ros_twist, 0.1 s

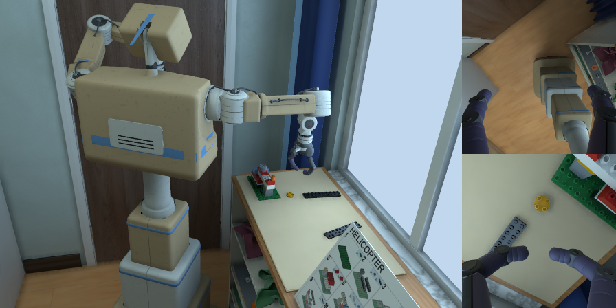R 364 -482 972, -1 1 -100, 46 89 0, 24, tips 0 -21 130, 0 20 130. L 374 166 1182, 0 0 -100, 0 -100 0, 126, tips 0 75 146, 0 -74 147. Base. Camera -1194 -644 1857, 85 25 -46, 30 -95 3

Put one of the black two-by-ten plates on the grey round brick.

right_twist: {linear: {x: 0.009, y: -0.228, z: -0.060}, angular: {x: 0.00, y: 0.00, z: -1.45}}
right_gripper: {position: 0.024}
right_thumb: {thumb_x: 0.000, thumb_y: 0.000, thumb_z: 0.000}
right_index: {index_x: 0.000, index_y: 0.000, index_z: 0.000}
left_twist: {linear: {x: 0.000, y: 0.000, z: 0.000}, angular: {x: 0.00, y: 0.00, z: 0.00}}
left_gripper: {position: 0.126}
left_thumb: {thumb_x: 0.000, thumb_y: 0.000, thumb_z: 0.000}
left_index: {index_x: 0.000, index_y: 0.000, index_z: 0.000}
cmd_vel: {linear: {x: 0.000, y: 0.000}, angular: {z: 0.00}}
